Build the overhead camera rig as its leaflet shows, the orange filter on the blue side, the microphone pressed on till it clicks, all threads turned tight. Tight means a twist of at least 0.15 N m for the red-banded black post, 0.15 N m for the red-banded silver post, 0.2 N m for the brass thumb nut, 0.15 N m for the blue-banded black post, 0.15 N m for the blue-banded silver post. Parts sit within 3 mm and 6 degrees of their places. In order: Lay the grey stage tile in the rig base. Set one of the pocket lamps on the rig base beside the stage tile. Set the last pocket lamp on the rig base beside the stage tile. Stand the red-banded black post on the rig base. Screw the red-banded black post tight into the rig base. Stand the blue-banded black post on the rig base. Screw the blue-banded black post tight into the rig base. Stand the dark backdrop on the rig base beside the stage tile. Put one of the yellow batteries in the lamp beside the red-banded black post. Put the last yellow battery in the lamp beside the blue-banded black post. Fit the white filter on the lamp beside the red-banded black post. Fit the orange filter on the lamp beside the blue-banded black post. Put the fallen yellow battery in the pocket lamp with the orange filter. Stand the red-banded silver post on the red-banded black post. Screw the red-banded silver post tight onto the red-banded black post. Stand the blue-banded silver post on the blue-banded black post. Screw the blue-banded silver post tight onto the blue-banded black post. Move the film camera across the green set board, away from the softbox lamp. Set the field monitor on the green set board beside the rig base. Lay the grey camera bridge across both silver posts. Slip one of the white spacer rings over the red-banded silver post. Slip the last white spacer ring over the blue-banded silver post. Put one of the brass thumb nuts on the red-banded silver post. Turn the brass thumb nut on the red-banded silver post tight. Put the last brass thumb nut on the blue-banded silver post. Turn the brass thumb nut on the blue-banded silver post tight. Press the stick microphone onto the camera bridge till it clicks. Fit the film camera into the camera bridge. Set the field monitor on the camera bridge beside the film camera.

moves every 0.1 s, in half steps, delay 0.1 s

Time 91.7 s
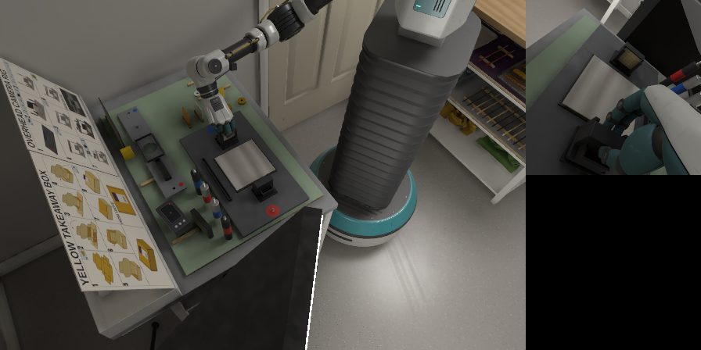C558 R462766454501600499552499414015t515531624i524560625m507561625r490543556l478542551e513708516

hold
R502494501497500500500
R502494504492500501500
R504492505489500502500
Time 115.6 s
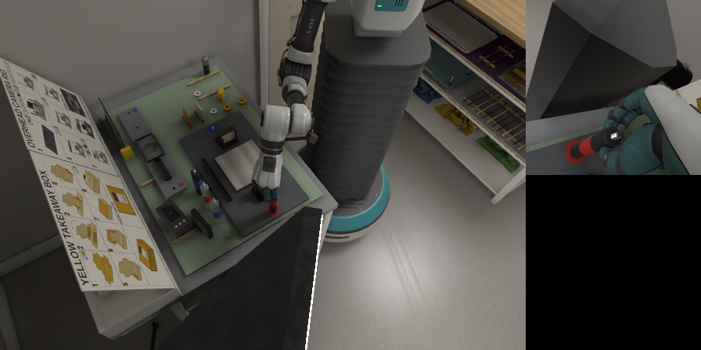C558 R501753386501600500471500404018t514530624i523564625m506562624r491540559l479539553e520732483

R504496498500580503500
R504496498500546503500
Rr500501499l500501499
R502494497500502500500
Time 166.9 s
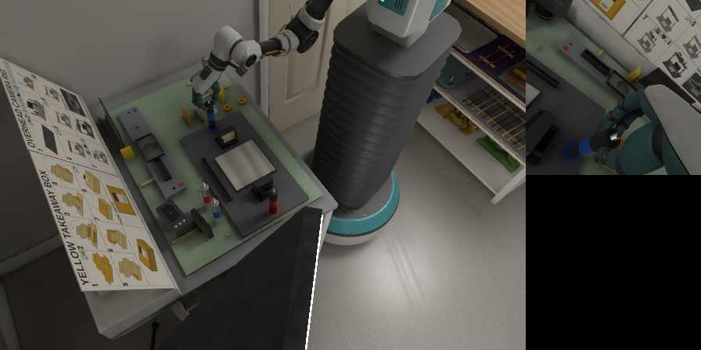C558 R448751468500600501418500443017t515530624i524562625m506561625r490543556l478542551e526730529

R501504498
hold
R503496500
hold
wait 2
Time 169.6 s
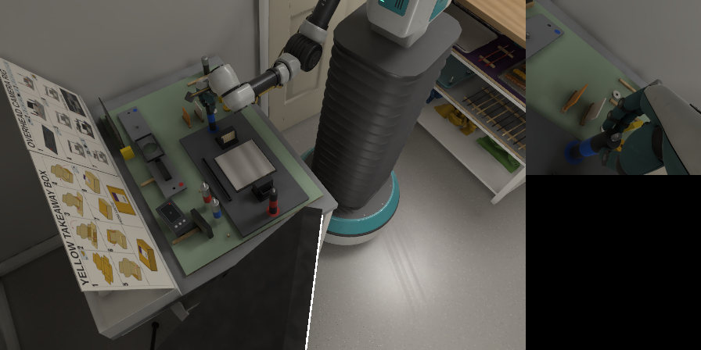C558 R448752468500600501440500580019t514529624i524563625m507563626r490541562l479540556e526719494

R503496500499390502500t500496500i500504500m500504500l500499501
R503498500499382502500t500497500i500502500
R503496502499378502500t500499500
R502496501500378500500i500501500m500502500r500500502l500500501
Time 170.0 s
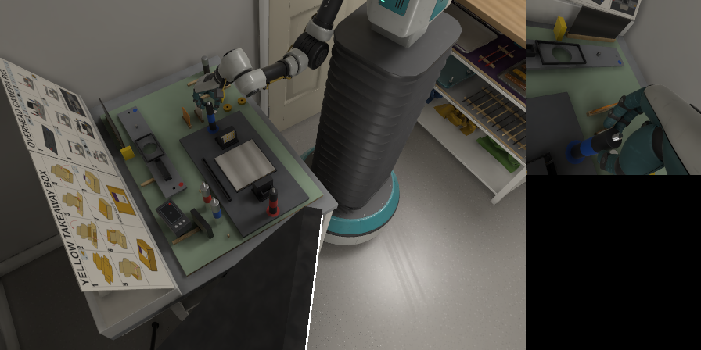C558 R448752468500600500402500518027t514525624i524567625m506567626r490541563l478539557e533729507

R502496501500378500500t501500500l500500502
R503496500500380500500
R503496500499382502500r500499501
R503498500498384499500
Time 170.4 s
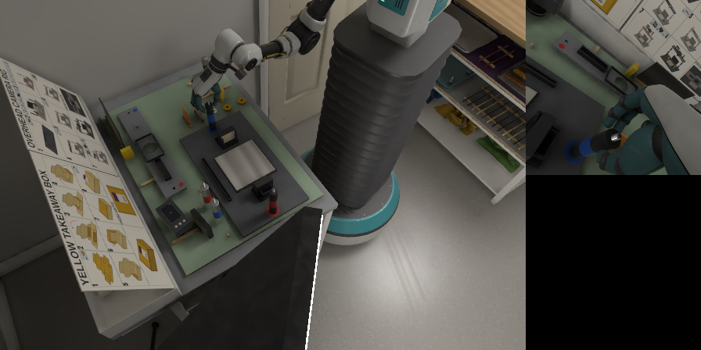C558 R448752468500600501420500439028t515525624i524568625m507568626r490541565l478539559e528731527

R502498501498386499500
R502496501498386499500
R502496501498386499500
R500494500500386497500
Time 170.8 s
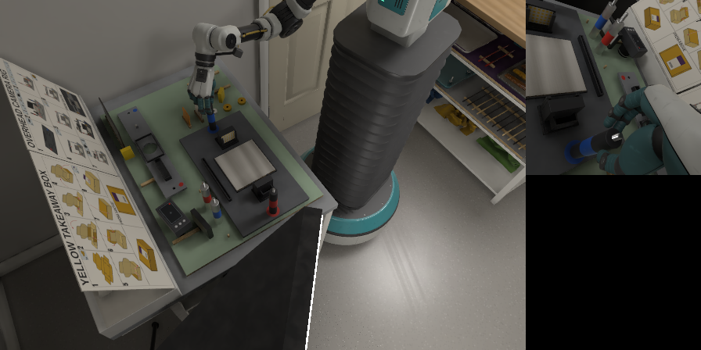C558 R449752468499600500487500401028t515525624i524568625m507569626r490540566l478539559e513722539

R500494500500384497500t500501500m500498499r500500501
R501494498498400499500t500505500i500496500m500494499
R504496498498428499500
R504498501500470500500t500504500i500496500
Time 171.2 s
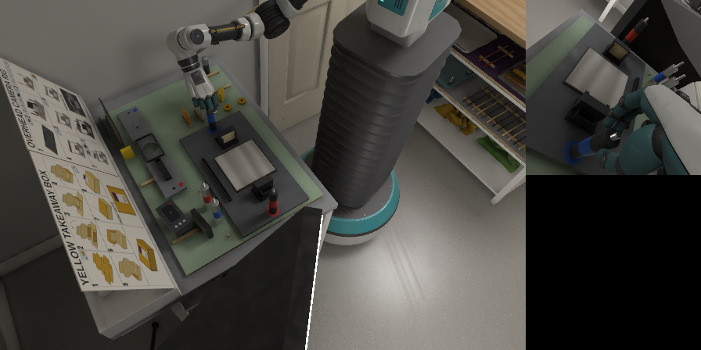C558 R448752468500600499556499417023t515527624i524566625m507565625r490540566l478539559e501712525

R504496501500510500500t500502499i499501500m500501500r500500499l501500500
R503498502502552501500t500508498i499499499m500499499r500501498l501501499
R503498502502586501500t501512497i499497499m499496498r500500497l501500497
R504496501500608500500i500496499r500500497l501500497
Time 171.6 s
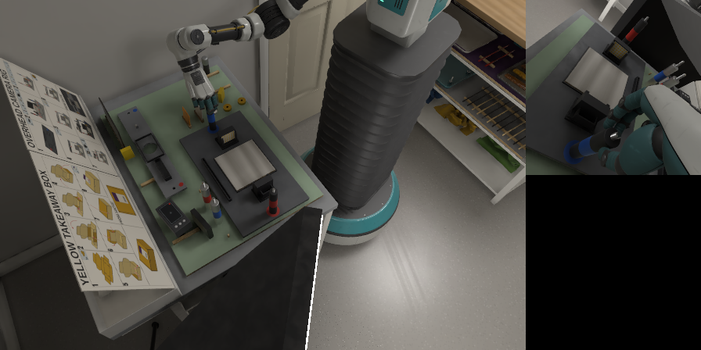C558 R448753468500600500544500410020t514529624i523564625m506563624r490540565l479539558e501712526

R506496499498616499500t503511497i500495499m500495498r500500497
R504496498500616500500r500500497l500500498
R505496496500616500500i499494498m500494498r500500497l500500498
R505496496499616502500i499494499r500500497l500500498
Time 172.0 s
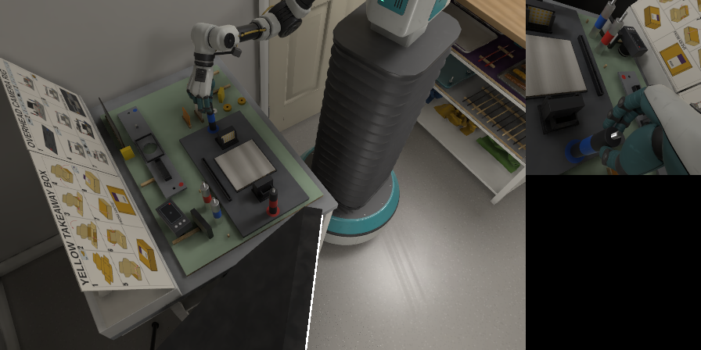C558 R448753468501600501468501405018t514531624i524564625m506563624r491540561l479539555e512722539

R502496497499618502500r499500497l500501498
R502496497502618501500
R502496497502620501500
R502496497502622501500t504512497m500496499r500501499l500501498
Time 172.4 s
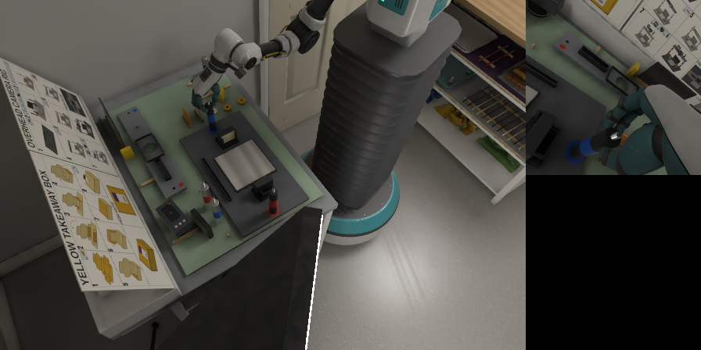C558 R448753468501600500410501456018t514530624i524563625m506562624r490540558l479540553e527731528

R502496497502622501500
R501496498503624500500
R501496498503624500500m500495498r500501499l500501499
R501496498502618501500
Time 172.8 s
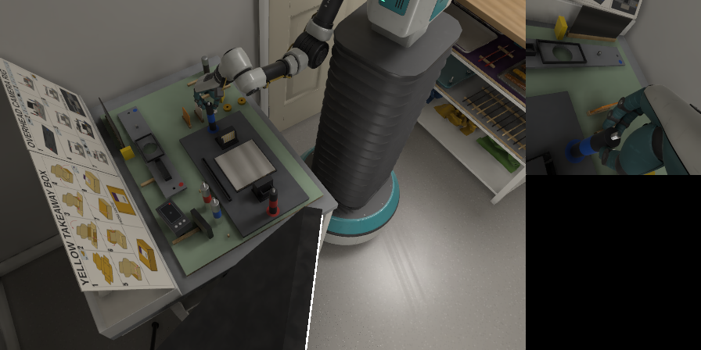C558 R449753468501600499407501538018t514530624i524563625m506562625r490541557l478541551e533729508

R501496498502604501500
R501494498503582500500r500502499
R501494498503546500500
hold
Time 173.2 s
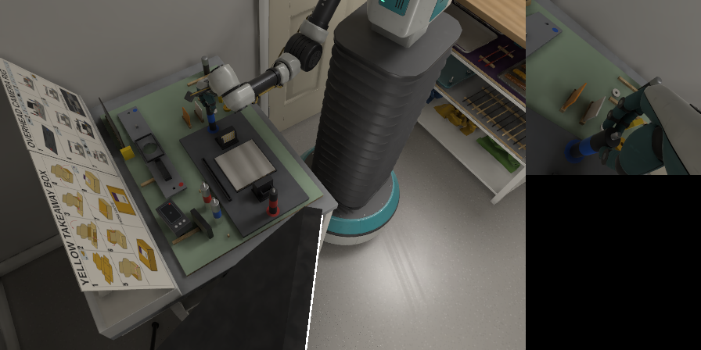C558 R449753468500600500449500586018t514530624i524563625m506562624r490543556l478542551e526719495

hold
hold
R500496500500470500500t503508498i499497499m500497499
R500496500500436500500t501502500i500499500m500499500
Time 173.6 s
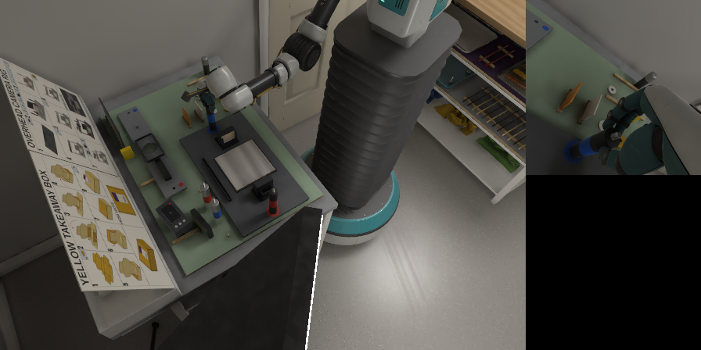C558 R449753468500600500450500587018t514530624i524563625m506562625r490543556l478542550e524718493

R501496498499406502500t500499500i500502500m500502500
R501496498499390502500t500497500i500504500m500504500
R503496500499380502500
R502496501499378502500
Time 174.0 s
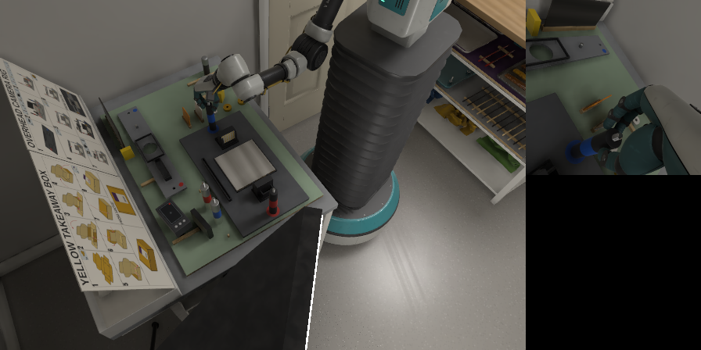C558 R448753468500600500408500538024t514527624i524566625m506566625r490543556l478542550e532726503

R503496502500378500500t500499500m500501500r500499502l500499501
R503496500500380500500m500501500r500498504l500499503
R503496500499380502500m500501500r500499504
R503498500499384502500l501498505
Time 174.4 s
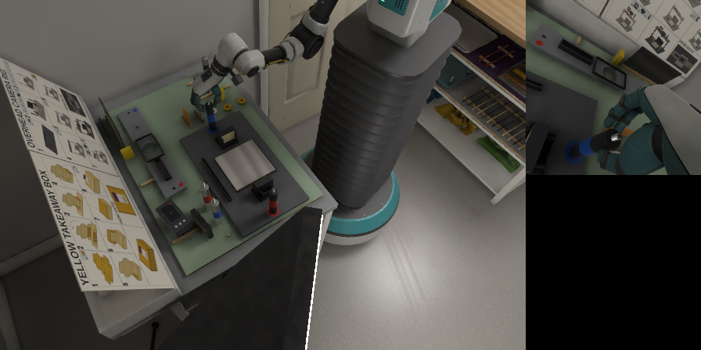C558 R448752468500600501410500457026t514526624i524568625m506567625r490541559l478541553e530731522

R504498501498384499500m500501500r500498503l501499503
R503496500500384497500r500498504l500500503
R502494501498384499500l500500503
R502496501498384499500t501499500r500500502l500500502
